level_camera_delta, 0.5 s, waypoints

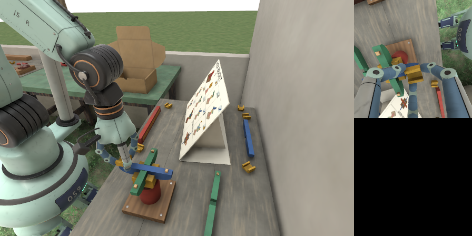R -153 362 326, 0 100 -3, -51 3 86, 35, tips 0 -25 146, 21 12 146, -23 13 145. Base. Camera 527, -1 57 82, 100 3 0

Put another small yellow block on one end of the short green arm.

R500500500500500500510t500494500i505503500m497502500 B500500500
